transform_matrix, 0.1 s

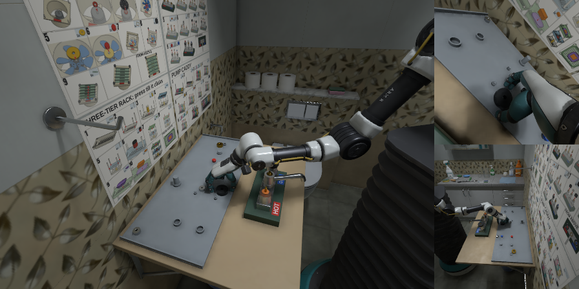R 552 -328 23, 0 0 -100, 97 -26 0, 62, tips 15 8 124, 24 86 126, 7 85 126, -10 41 66, -21 39 60. Base. Camera 659 284 638, -13 -83 -55, -98 18 -3
matrix: 0.261 0.965 0.001 0.552 0.965 -0.261 0.000 -0.328 0.000 0.001 -1.000 0.023; gripper: 0.062; thumb: 0.015 0.008 0.124; index: 0.024 0.086 0.126; middle: 0.007 0.085 0.126; ring: -0.010 0.041 0.066; little: -0.021 0.039 0.060
base: 0.000 0.000 0.000

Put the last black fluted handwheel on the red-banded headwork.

matrix: 0.261 0.965 0.001 0.552 0.965 -0.261 -0.001 -0.329 0.000 0.002 -1.000 0.023; gripper: 0.053; thumb: 0.015 0.013 0.124; index: 0.024 0.081 0.126; middle: 0.007 0.080 0.126
